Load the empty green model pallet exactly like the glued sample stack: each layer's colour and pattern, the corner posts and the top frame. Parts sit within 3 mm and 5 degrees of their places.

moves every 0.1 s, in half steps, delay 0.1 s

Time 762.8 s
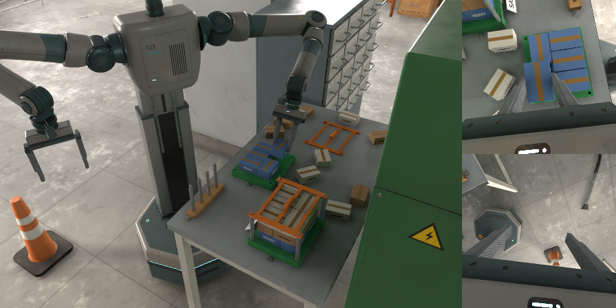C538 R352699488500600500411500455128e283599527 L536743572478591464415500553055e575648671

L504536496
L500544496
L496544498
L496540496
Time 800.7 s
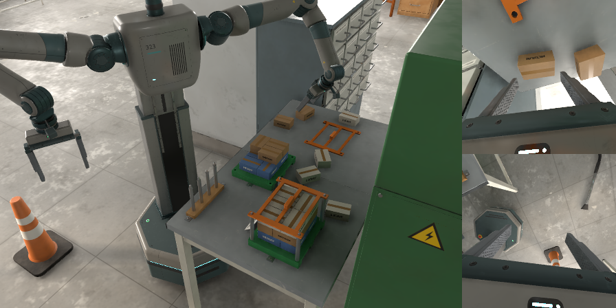C538 R352699488500600500411500455128e283599527 L575753675463584539428500431099e566630691

L498548506
L498542504
L498530502
L498518502
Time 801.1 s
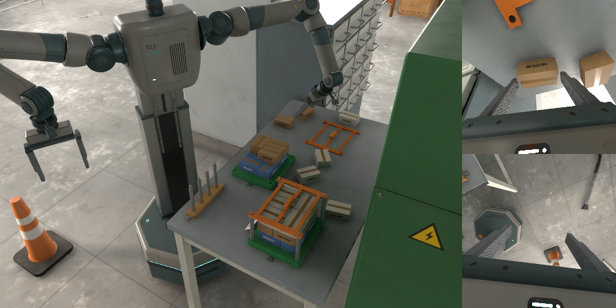C538 R352699488500600500411500455128e283599527 L575761676462584540428500431099e569636687

hold
hold
hold
L498500502500500500474
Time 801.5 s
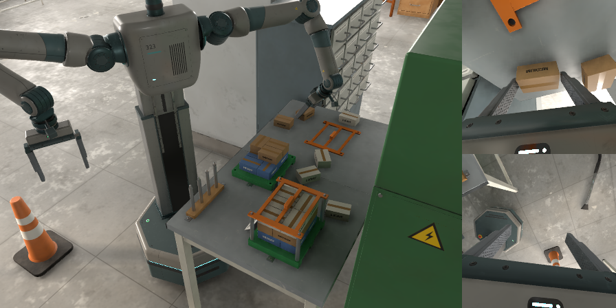C538 R352699488500600500411500455128e283599527 L574763676463584539428500431099e569636687

hold
hold
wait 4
L500488500
L498472498500502500500
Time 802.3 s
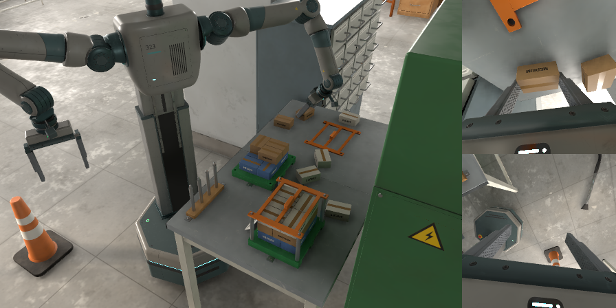C538 R352699488500600500411500455128e283599527 L574763676462584539428500431083e569636687

L492446486500506500500
L482424470500510500500
L467412444500518500500
L455410421500526500500
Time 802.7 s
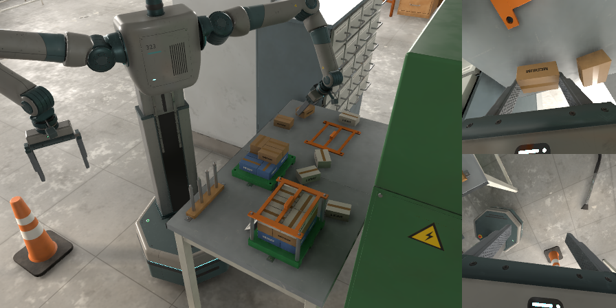C538 R352699489500600500411500455128e283599527 L574757674464584540426500433083e568633689

L445420401500532502500
L441430389500536502500
L437442381500538502500
L435450377500540500500
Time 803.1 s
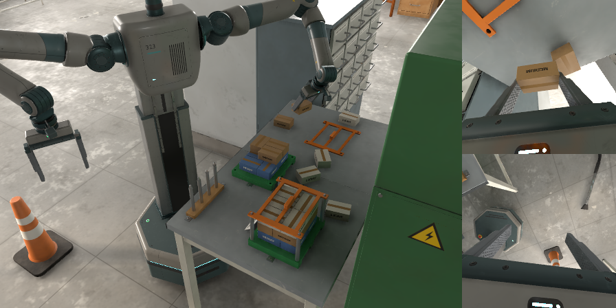C538 R352699488500600500411500455128e283599527 L566744660471584545416500445083e567631690

L433456377500540500500
L433460375500540500500
L433464373500540500500
L435468373500542500500e533582376
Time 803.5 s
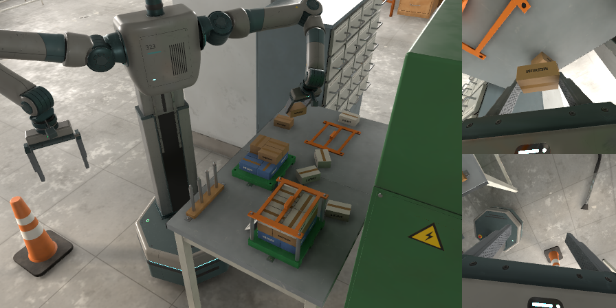C538 R352699488500600500411500455128e283599527 L555736637483584551405500468083e573643677

L435472371500542500500e530582362
L433472371502542500500
L433474369502542500500e516570332
L431474369500542500500e508548320
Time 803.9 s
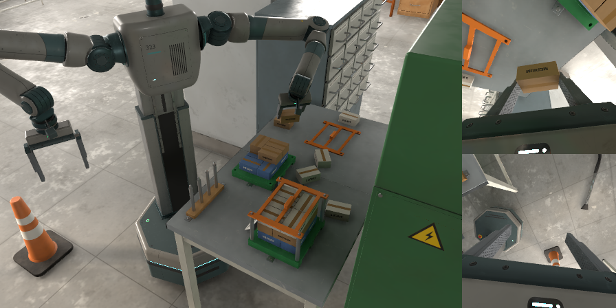C538 R352699488500600500411500455128e283599527 L547732619494584554401501487083e577653660

L433476369500542500500e502516310
L433476369500542500500e492488300
L433476369500542502500e480464296
L434478367500542500500e468446296
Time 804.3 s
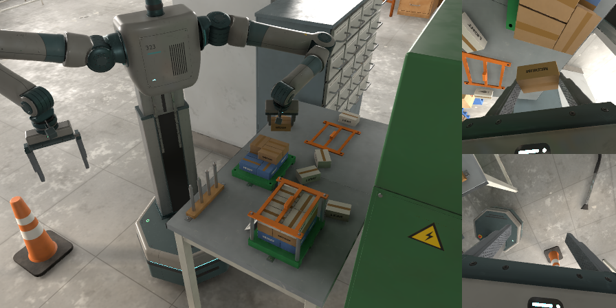C538 R352699488500600500411500455128e283599527 L537728598506584554401501510083e579658631

L434482367500542500500e454426297
L434488367498542500500e438418303
L435498371498540500500e424416315
L441510379498538500500e418430337
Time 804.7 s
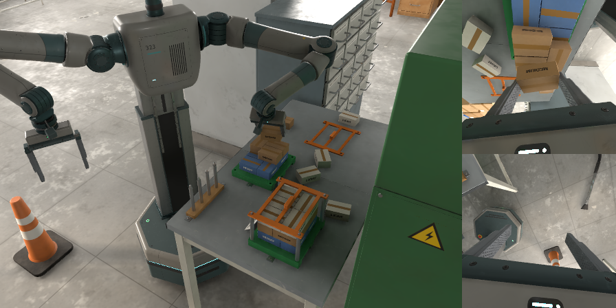C538 R352699488500600500411500455128e283599527 L526726576518583552406500533083e573649599

L451524399498532500500e423462371
L463536424498524500500
L477538454498516500500
L488534476
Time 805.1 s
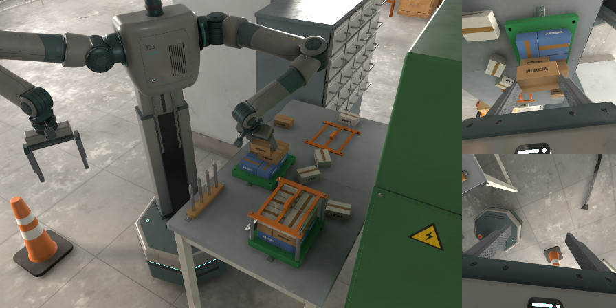C538 R351700488500600500411500455128e283599527 L518729558528583548413500550083e561641576

L496522492
hold
hold
L500500502
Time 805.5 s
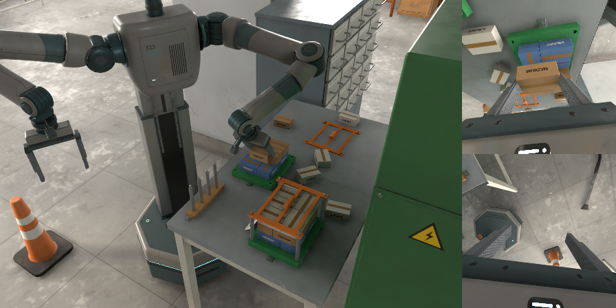C538 R352699488500600500411500455128e283599527 L517733555530584546415501553083e559643572

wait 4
L502498504
L504498506
hold
hold
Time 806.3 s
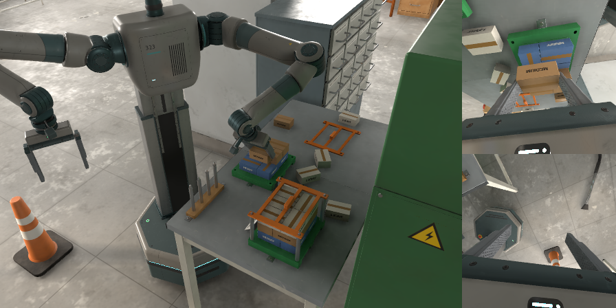C538 R352699488500600500411500455128e283599527 L517733555530584546415501553083e559644572

hold
hold
L504510500
L506522500500500502500
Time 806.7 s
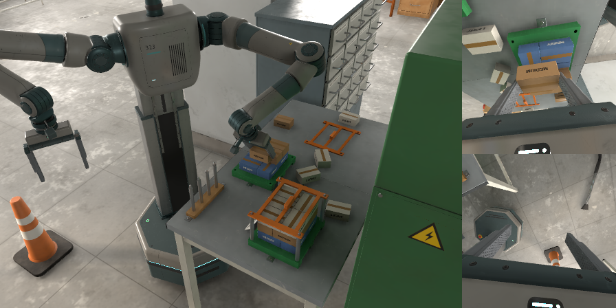C538 R352699488500600500411500455128e283599527 L517734555530584546415501553083e559644573

L508536502
L506544504
L506544506
L504540508
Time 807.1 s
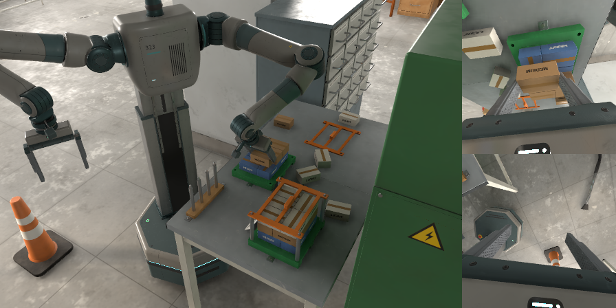C538 R352699488500600500411500455128e283599527 L518739555529584546415500553083e559647573

L502534506
L502526504
L502518502
L502510502
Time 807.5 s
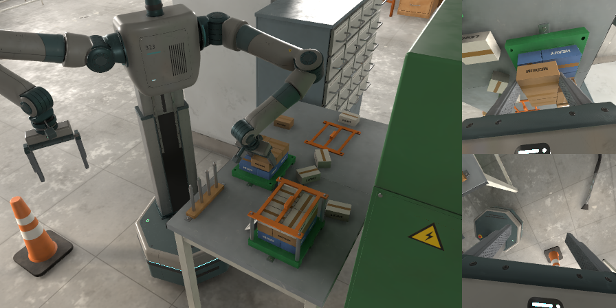C538 R352699488500600500411500455128e283599527 L518745556529584546415500553083e558650573

hold
hold
hold
L500500504500500500512
hold
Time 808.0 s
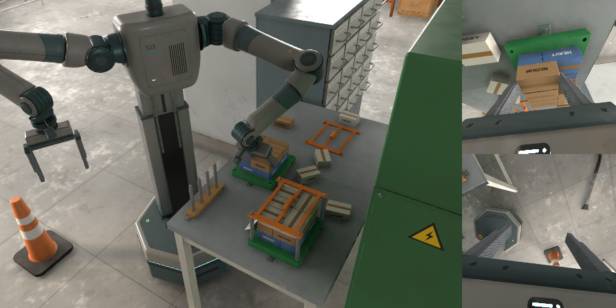C538 R352699488500600500411500455128e283599527 L519746556529584546415500553083e558651573

hold
hold
L500496502
L500488502
L502474504
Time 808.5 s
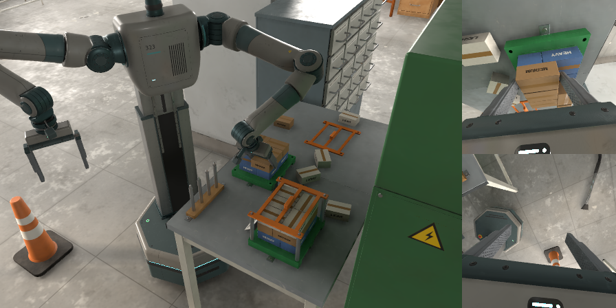C538 R352699488500600500411500455128e283599527 L518746556529584546415500553095e558651573

L506452510498500500500
L514434522496500502500
L528428542494498504500
L539436566490498508500
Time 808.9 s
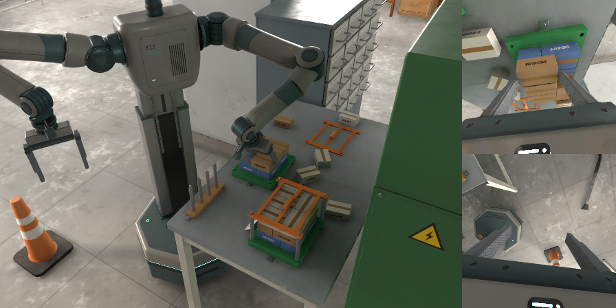C538 R352699488500600500411500455128e283599527 L519740557529584546415500553095e560648575

L553454593488498510500e577458623
L561472611484498510500e578470649
L563490623484498512500e574480669
L563502629482498512500
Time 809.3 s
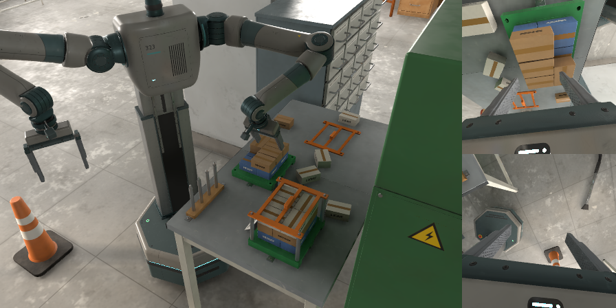C538 R352699488500600500411500455128e283599527 L526732569525588540415500553095e571641592

L559512631482498512500
L554520633482498512500
L548526633482498512500
L544528635482498512504
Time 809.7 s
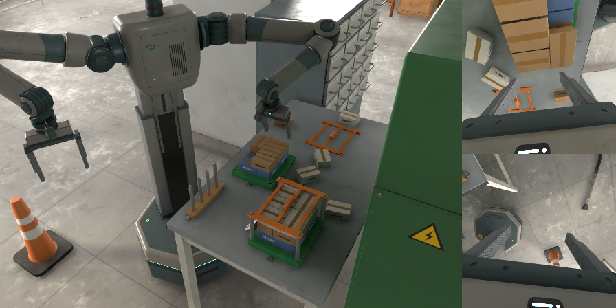C538 R352699488500600500411500455128e283599527 L537733592518594529414500552095e581641633

L540530634482498510500
L534532634482498510500
L530532634482498510500
L528532636482498512500
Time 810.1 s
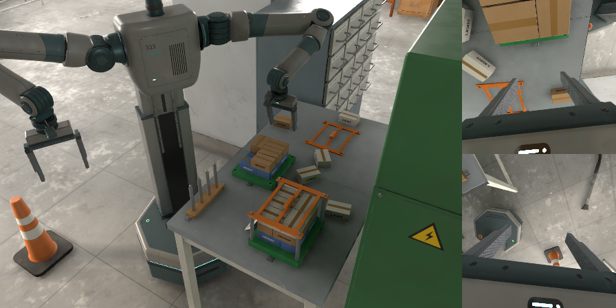C538 R352699488500600500411500455128e283599527 L543739613512597520414500551099e576641671

L524532638480498512500e387486731
L520532640480498510500e369480719
L514530634480498510500e362474694
L511530628482498510500e364470660
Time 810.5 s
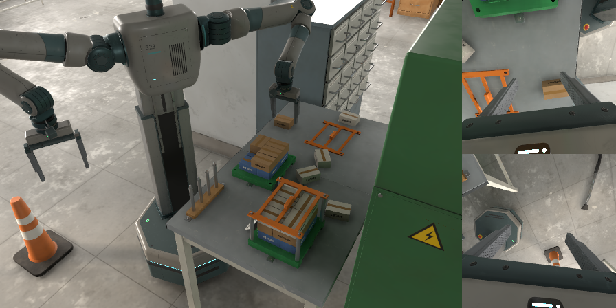C538 R352699488500600500411500455128e283599527 L546743632506599511413500550099e562639698

L509530610486498508500e385472621
L505530590488498506500
L503528562
L502524538496500502500
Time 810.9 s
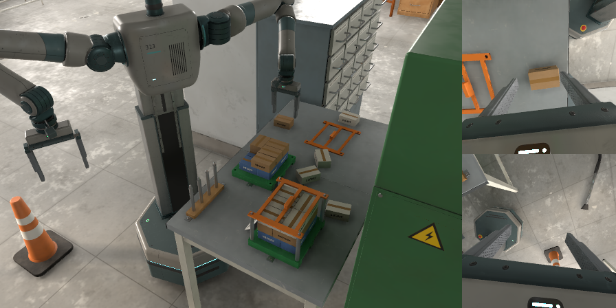C538 R352699489500600500411500455128e283599527 L547748650501600502413500549099e543635720

hold
hold
hold
L498500502
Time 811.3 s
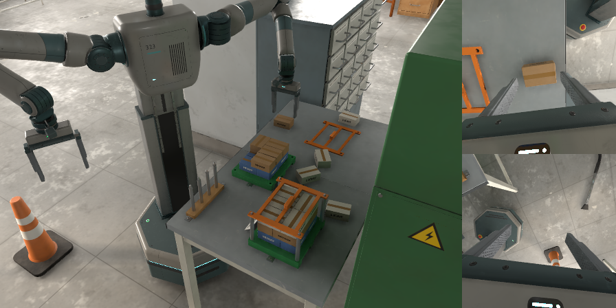C538 R352699488500600500411500455128e284599527 L547752655500600500413500549099e539634723

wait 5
L498500500
hold
hold
L498498500
hold
hold
L498510502498500500500
